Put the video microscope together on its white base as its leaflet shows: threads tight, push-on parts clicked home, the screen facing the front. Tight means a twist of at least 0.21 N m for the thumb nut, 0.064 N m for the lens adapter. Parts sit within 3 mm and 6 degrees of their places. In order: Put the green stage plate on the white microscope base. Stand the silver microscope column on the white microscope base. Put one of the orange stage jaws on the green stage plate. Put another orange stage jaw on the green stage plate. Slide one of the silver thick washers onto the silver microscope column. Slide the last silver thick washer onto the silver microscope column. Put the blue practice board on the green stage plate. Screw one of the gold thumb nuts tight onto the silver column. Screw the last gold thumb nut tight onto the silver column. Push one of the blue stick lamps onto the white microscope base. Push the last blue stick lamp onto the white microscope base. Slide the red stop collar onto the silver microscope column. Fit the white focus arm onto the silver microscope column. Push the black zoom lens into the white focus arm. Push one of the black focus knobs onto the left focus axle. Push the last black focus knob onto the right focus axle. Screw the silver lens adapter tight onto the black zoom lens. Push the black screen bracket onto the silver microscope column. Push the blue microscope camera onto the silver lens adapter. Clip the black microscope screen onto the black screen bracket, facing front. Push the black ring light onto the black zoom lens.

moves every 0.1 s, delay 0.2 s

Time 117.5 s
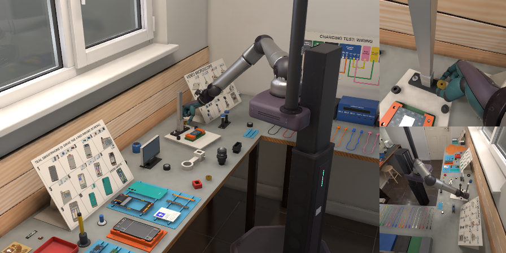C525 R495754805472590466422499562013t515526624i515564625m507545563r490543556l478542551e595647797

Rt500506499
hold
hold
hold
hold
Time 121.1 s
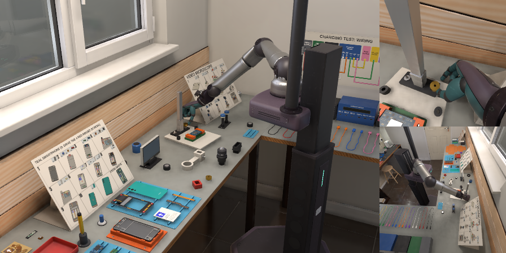C525 R495756809473591467422499562016t509524624i515567626m506544567r491540561l479540555e594650797

R497501480t511510500m500500502r500501501
R511500479t508513499m500500502
R519499487t502507499m500500502r500500501
R518499500t498500500m500500502r500500502l500500501
R514499511t497497500m500500502l500500502
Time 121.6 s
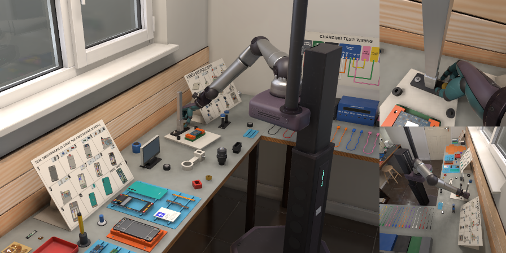C525 R494757801473590467422499562010t519530624i515567625m506544570r490541563l478540557e593647797

R514500516t497497500m500500502r500500502
R516499518i499495499m500500502
R515500516i499491498l501499500
R503500516i500489498
R488500517i501490498
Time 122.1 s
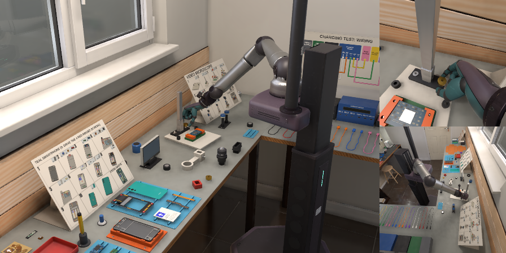C525 R499757806473590467422499562016t515528624i515573626m506544573r490540565l478540559e599649798

R481499510i500498500m500500501
R483499499i500502501l500500501
R487499488
R487499483
R486500481t505502501
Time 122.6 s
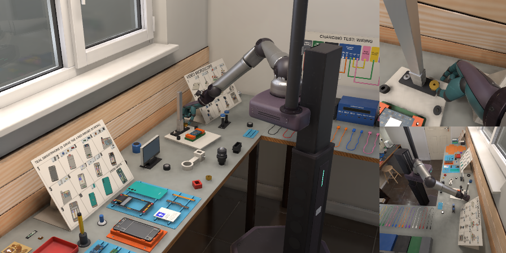C525 R495757810473590467422499562014t512526624i515565625m506544574r490540565l479539559e595650797

R487501481t510504501
R497501480t512509500
R511500480t509512499
R519499488t502506499
R518499500t498500500
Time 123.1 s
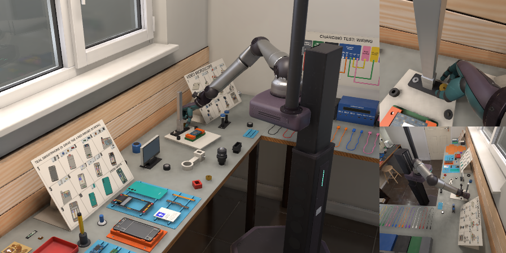C525 R492757803473590467421499562013t517527625i515566626m506544574r490540566l479539560e591648796

R515499510t496498500
R515500516
R516500518
R515500516i499491498
R503500515i500489498
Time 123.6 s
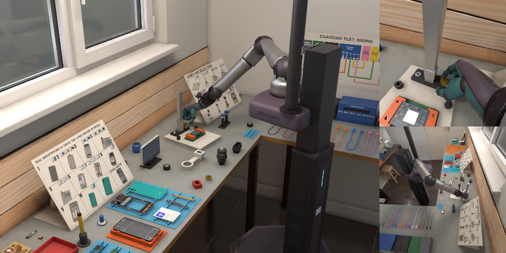C525 R498757804473590467421499562016t515528624i515574627m506544574r490540566l479539560e598649798

R488500517i501490498
R481500511i500497499
R483500499i500502500
R487499488m500500501
R488499483i500502501
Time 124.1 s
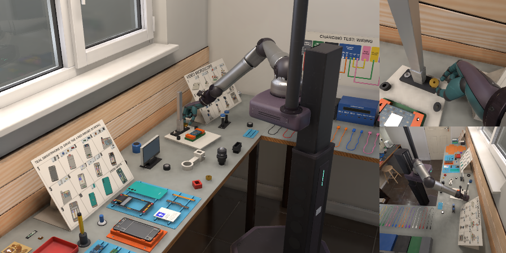C525 R496757810473590467422499562011t515527624i515563624m506544574r490540566l479539560e596651797

R489500481t505502500
R491501482t509504500
R494501487t512508500
Rt509510499
Rt505509499
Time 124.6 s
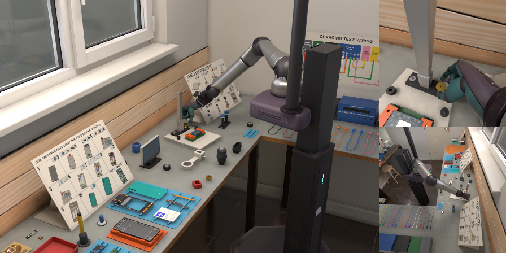C525 R493757805473590467421500562019t513521625i515566625m507544575r490540566l479539560e591649797

R501499498t499502500
Rt496498500r500500501
hold
Rt497498500
Rt498499500
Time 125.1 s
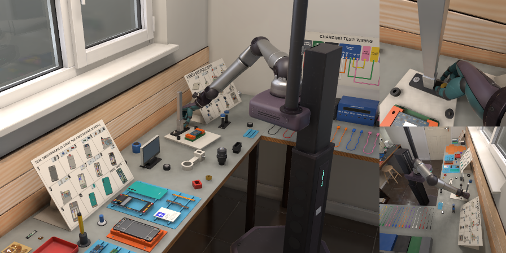C525 R492757804473590467422499562011t517529624i515566625m507544575r490540566l479539560e591649796

R501499500t498499500
Rt498499500
Rt498499500
Rt498499500
hold
Rt498500500
hold
R504500497t498501500
R511500489
R516499487t498501500
R516499494t500501500
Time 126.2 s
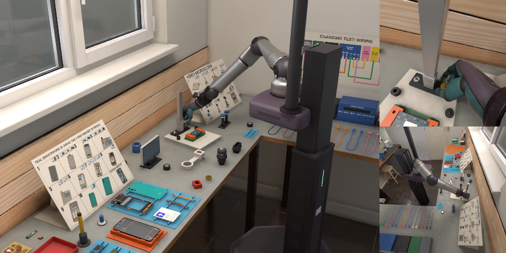C525 R493757803473590467422499562013t514527624i515566625m507544575r490540566l479539560e592648797

R513499506t501500500
R514500514
R515500518i499494499
R517500518t501500500i499491498
R510500515i500488498
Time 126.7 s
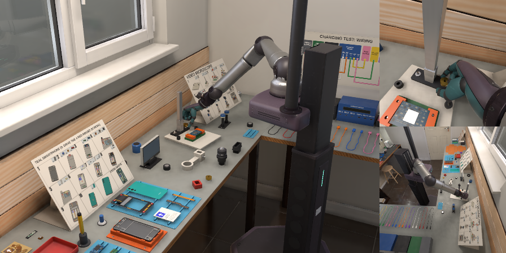C525 R498757804473590467421499562017t514527624i515575627m507544575r490540566l479539560e597649797

R495500516i500489498
R483499514i500494499
R481499505i500501500
R485500493i500503501
R488500485i500503501
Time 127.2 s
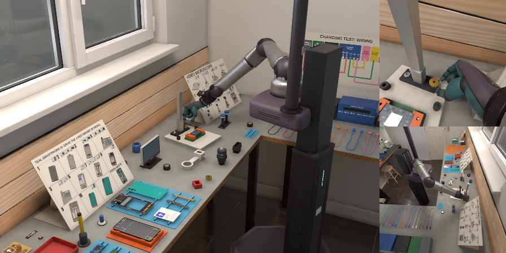C525 R496757811473590467422499562011t515527624i515563625m507544575r490540566l479539560e597651797

R487500482i500502500
R486500481t506502500
R491501480t510505500
R504501479t511510499
R516499483t507511499
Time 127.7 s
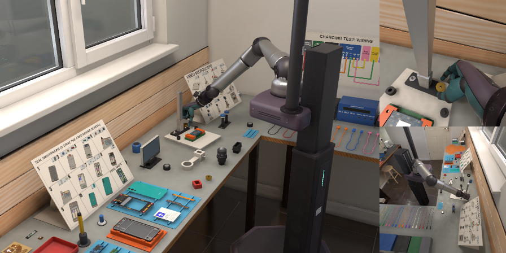C525 R492757805473590467421500562019t513521625i515566625m507544575r490540566l479539560e591649796

R520499494t500503500
R516499505t497499500
R514500514
R515500518t498498500
R517500518i499493499
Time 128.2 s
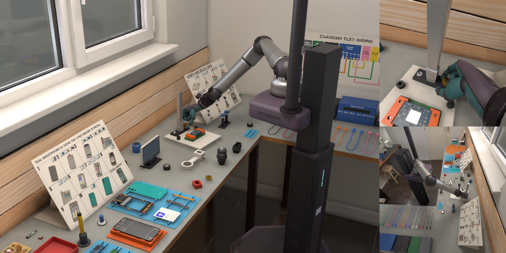C525 R497757802473590467421499562015t516528624i516572626m507544575r490540566l479539560e595649797

R510500516i499489498
R496500517i500488498
R483499515i500493499
R481499505i500501500
R485499493i500503501
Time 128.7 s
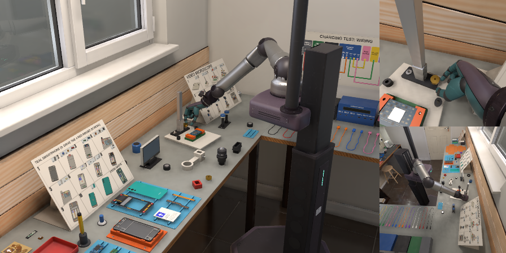C525 R498757810473590467422499562011t515527624i515563625m507544575r490540566l479539560e598651798

R488499485
R488500481
R487501480t507502501i500501500
R491501480t510506501
R504500480t510510500
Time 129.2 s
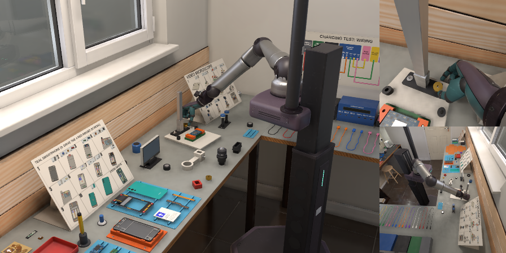C525 R493757806473590467421499562020t509520625i515566626m507544575r490540566l479539560e592650797

R516499484t506509499
R520499494t500502499
R516499505t497499500
R514500514
R515500518t498498500i499495499
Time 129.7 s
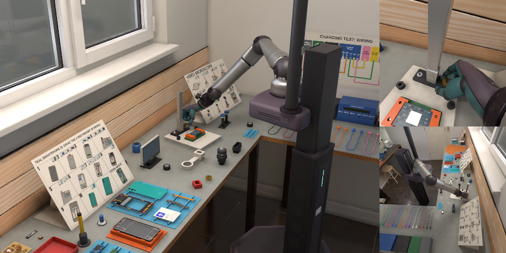C525 R496757801473590467421499562013t517529624i516570626m507544575r490540566l479539560e594648797

R517500518
R510500516i499488498
R496500517i500488498
R483499515
R481499505i500501500
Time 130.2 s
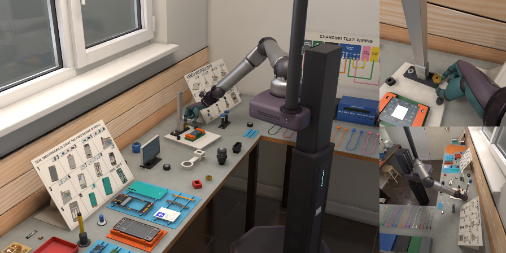C525 R500757809473590467422499562012t515527624i515564625m507544575r490540566l479539560e600651798

R485499493i500503501
R488499485i500503501
R489500482i500502500
R490501481t506503500
R492501484t510506500
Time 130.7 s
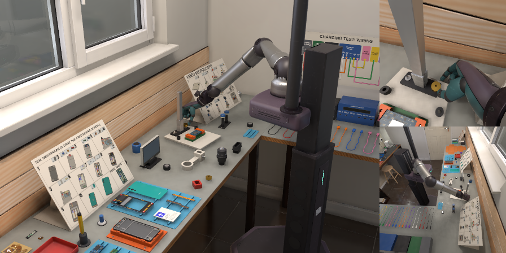C525 R494757808473590467422499562017t508523624i515565625m507544575r490540566l479539560e594650797

Rt510509499
R499499496t506510499
hold
hold
Rt499500500
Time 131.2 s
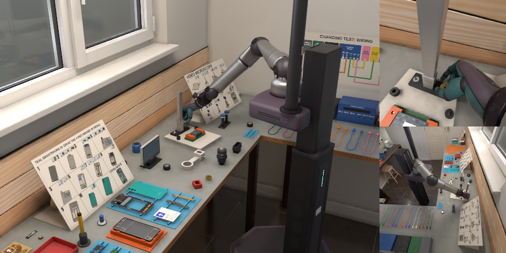C525 R492757804473590467422499562010t519530624i515566625m507544575r490540566l479539560e591649796

R501499499t497498500
R506499493t496497500
R513499486t496497500
R516499489t497498500
R514499500t499499500
R513500511
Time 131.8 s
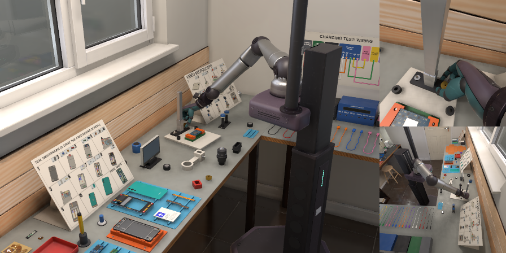C525 R495757801473590467422499562012t515528624i515566625m507544575r490540566l479539560e593648797

R515500516
R516500518i499493499
R516500517i499489498
R503500515i500487498
R488500517i501489498
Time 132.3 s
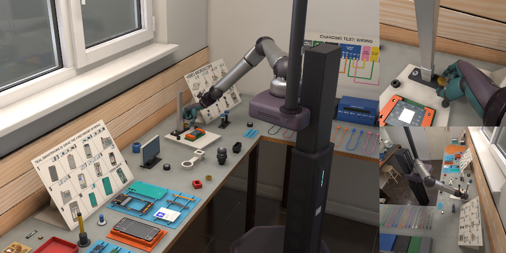C525 R499757806473590467422499562016t514527624i515573626m507544575r490540566l479539560e599650798

R481499511t501500500i500499500
R483500499i500503501
R487500488i499504501
R488499483i500503500
R487500481
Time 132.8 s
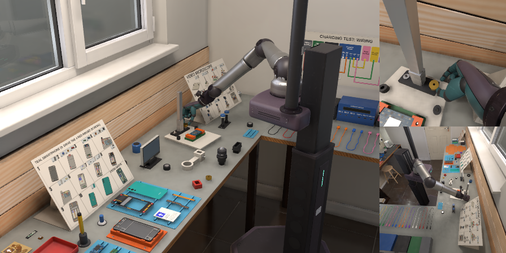C525 R496757810473590467422499562013t513526624i515564625m507544575r490540566l479539560e595651797

R487501481t508504501i500501500
R497501480t511508500
R511499480t508511499
R519499488t503506499
R518499500t498500500
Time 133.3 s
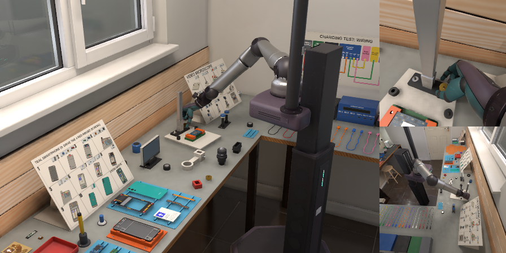C525 R492758803473590467421499562014t517526625i515566625m507544575r490540566l479539560e591649796

R514499511t497498500
R515500517
R516500518i499494499
R515500515i499490498
R503500515i500488498
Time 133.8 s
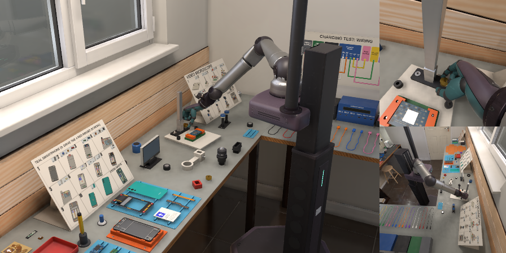C525 R498757804473590467421499562016t516528624i515575626m507544575r490540566l479539560e598650798

R488500517i501490498
R481499511i500498500
R483500499i500502501
R488499489i500503501
R488499483
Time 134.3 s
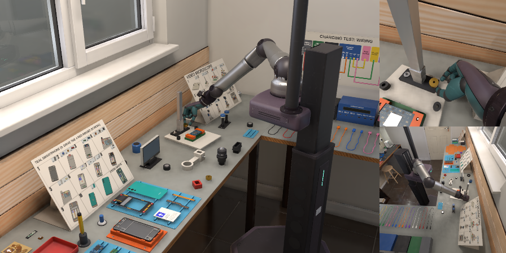C525 R496758810473590467422499562011t515527624i515563625m507544575r490540566l479539560e596652797

R487500481
R487501480t508503501
R497501480t510508500
R510500480t508510500
R519499488t503506499
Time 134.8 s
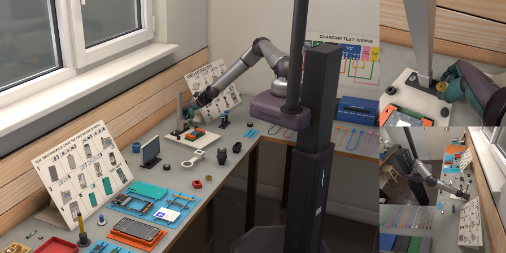C525 R492758804473590467421500562018t513521625i515566625m507544575r490540566l479539560e591650796

R518499500t499500500
R515499511t497498500
R515500517
R516500519
R515500516i499491498
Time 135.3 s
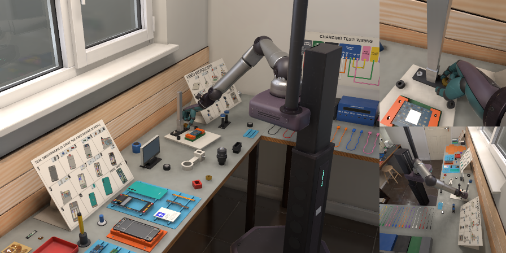C525 R497758802473590467421499562015t516528624i516572627m507544575r490540566l479539560e596649797

R503500515i499488498
R488499517i500490498
R481499511i500498500
R483500499i500502500
R488500488i500503501
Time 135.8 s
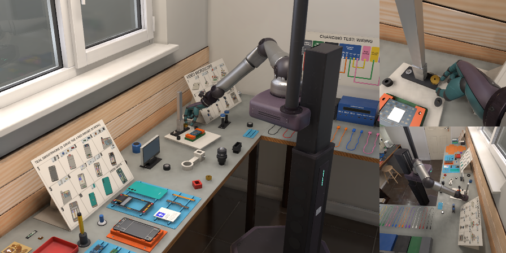C525 R498758810473590467422499562011t515527625i515563625m507544575r490540566l479539560e597652798

R488499483
R489500481
R491500482t508504500
R494501487t510508500
Rt508510499
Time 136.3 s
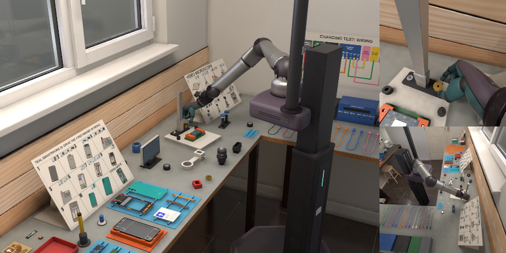C525 R494757806473590467421499562020t509520625i515566626m507544575r490540566l479539560e592650797

Rt504508499
Rt500502499
Rt497498500
Rt496498500
R503499497t496498500
R510499489
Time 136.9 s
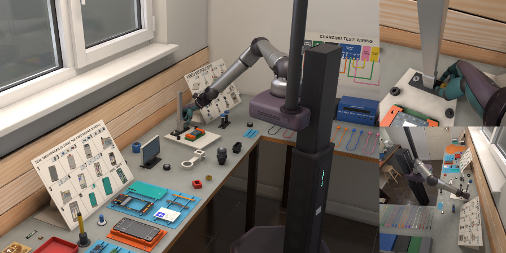C525 R492758804473590467422499562012t517528624i515566626m507544575r490540566l479539560e591650797

R516498487
R516499494
R514499505t501500500
R513500513i500497499
R515500517i499494498
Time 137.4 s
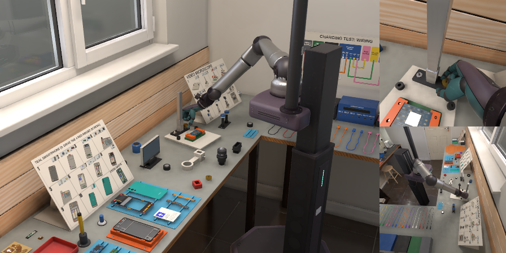C525 R496757801473590467422499562015t514527624i515570627m507544575r490540566l479539560e595648797

R517500519i499492498
R511500517i499488497
R496500517i500487497
R483499515i500493499
R481500505i500501501
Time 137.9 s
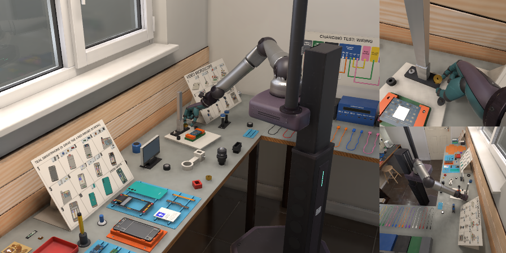C525 R501758808473590467422499562013t515527624i515565625m507544575r490540566l479539560e600651798

R485500493i500504501
R488499485
R487499482
R486500481t507503501
R491501480t510506501
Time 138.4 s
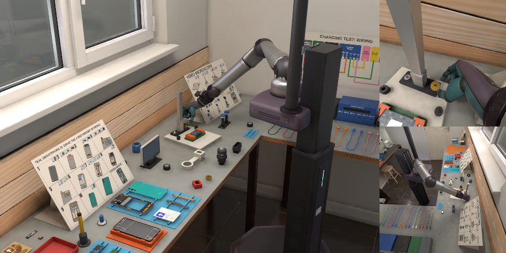C525 R495757809473591467422499562015t508524624i516566625m507544575r490540566l479539560e594651797

R504500478t513510500
R514499482t511512499
R519499494t501503499
R516499505t497499500
R514500514t496497500
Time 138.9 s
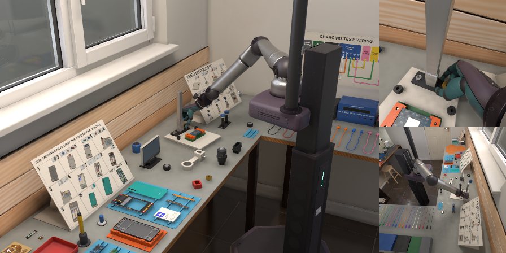C525 R495758801473590467422499562010t520530624i516566625m507544575r490540566l479539560e593648797

R515500518i499498500
R517500520
R513500522i498493499
R500500525i498490498
R487499517i499488498
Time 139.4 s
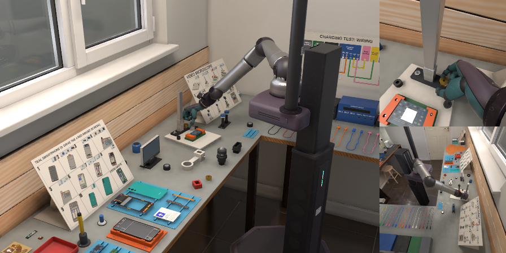C525 R498758804473590467421499561017t516527624i517575627m507544575r490540566l479539560e599651798

R482499505i499497499
R485500492i500502500
R487499485
R486500482t503504500
R485500481t507506500
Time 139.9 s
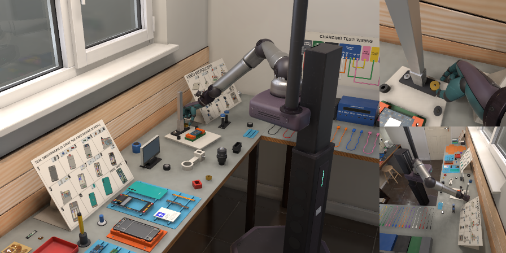C525 R496757810473591467422499562016t511523624i515565625m507544575r490540566l479539560e595651797

R490500480t511509500
R503500477t515513500
R512500479t516514499
R519499494t503504499
R517499506t497498500
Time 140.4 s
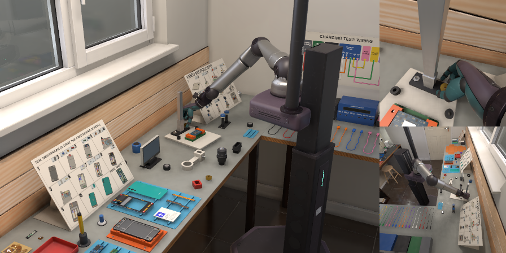C525 R493758802473590467421499562011t517529625i515566625m507544575r490540566l479539560e592648797

R514499514t495496500
R514500518
R516500520
R512499523i497495499
R499500522i499489499
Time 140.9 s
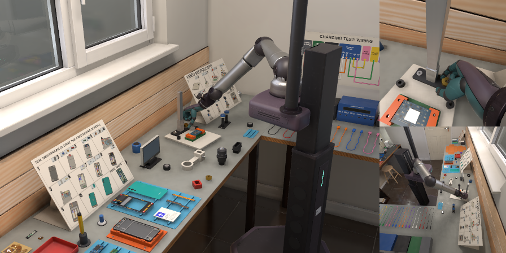C525 R498758803473590467421499561015t516528624i517573626m507544575r490540566l479539560e598650798

R486499516i500490499
R482499504i500498500
R485500493i500502500
R487499485t501502500
R487500482
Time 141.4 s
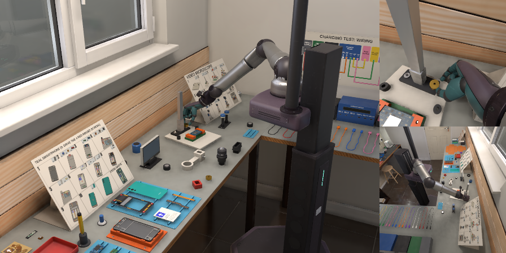C525 R496758811473590467422499562015t513524624i515564625m507544575r490540566l479539560e596652797

R489500481t508506500
R492500483t512509500
Rt515512500
Rt510512499
R500499498t502504500
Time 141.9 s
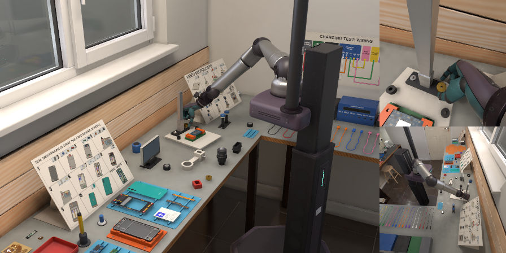C525 R493758804473590467421499562016t515524625i515566625m507544575r490540566l479539560e591650797

Rt497498500
Rt495496500
hold
hold
hold
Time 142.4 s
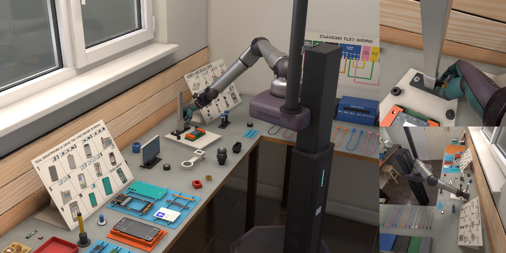C525 R492758804473590467422499562012t516528624i515566625m507544575r490540566l479539560e591650797

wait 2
R509499492
R517499487
R519499493
R516500503
R514500512
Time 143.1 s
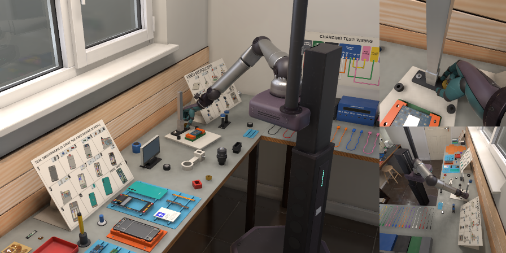C525 R496758801473590467422499562013t515527624i515567626m507544575r490540566l479539560e594648797

R515500517i499496499
R517500519
R515500519i499490498
R504500523i499487497
R488499518i500487497
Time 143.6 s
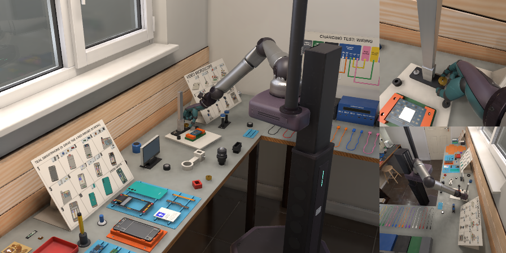C525 R501758807473591467421499562016t515527624i515573626m507544575r490540566l479539560e600651798

R481499509i500497500
R484500496i500503501
R487499487
R488499482
R489500481t506503500
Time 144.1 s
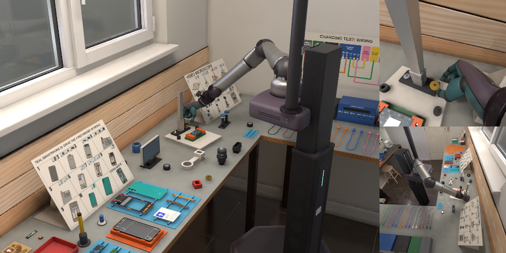C525 R496758810473590467422499562014t510525624i515565625m507544575r490540566l479539560e596652797

R492501482t511504501
R501502491t514507500
R508502497t516510500
R511502503t508509499
R508500503t503507499
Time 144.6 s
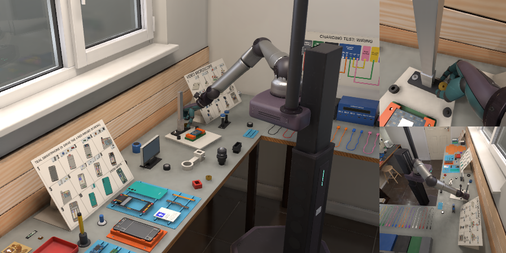C525 R495758805473590467421499562014t519526625i515566625m507544575r490540566l479539560e594651797

Rt499505499
Rt497504499
Rt495503499i499500500
Rt494503499
R501499501500499500500t494497499i499505500
R501499501500498500500t495496499i500505500
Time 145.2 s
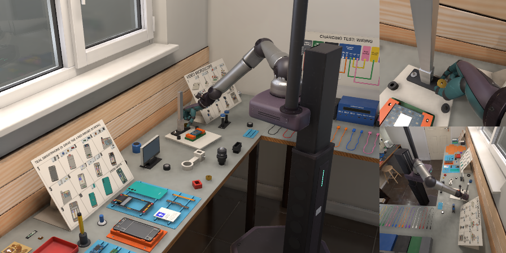C525 R496759806473590467422499562012t520529624i515567625m507544575r490540566l479539560e596651797

R501500501500496500500t495496500
R500500500500494500500t497497500i500501500
R500499499500492500500t499498501i500499500
R500499499500491500500t501499500
R500499500500490501500
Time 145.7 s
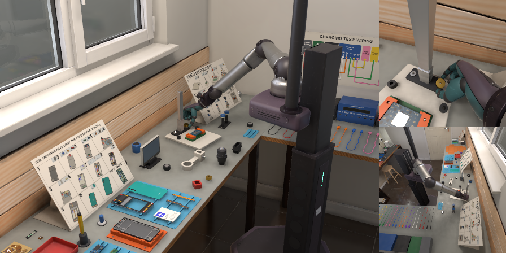C525 R497759806475590465419499558019t513524624i515572625m507544575r490540566l479539560e598654798

R500500500500490501500t501500500
R500499500500489500500
R500499499500488500500
R500499500500487500500
R500500500500487500500
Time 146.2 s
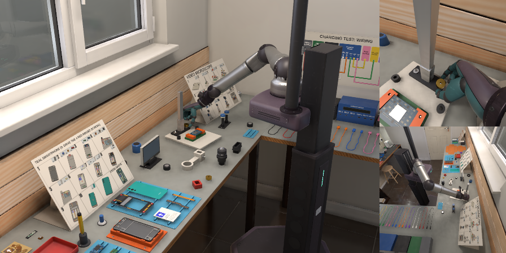C525 R497759806480590462411499545019t514523624i515571625m507544575r490540566l479539560e601661798

R499499500500490500500
hold
hold
hold
hold
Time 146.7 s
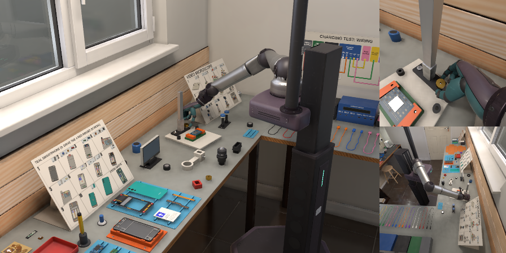C525 R496759806486590459405499532019t514523624i515571625m507544575r490540566l479539560e601665797

R500499499
R500499498
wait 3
Rt500504500i500495500
hold
Rt500504500i500495500
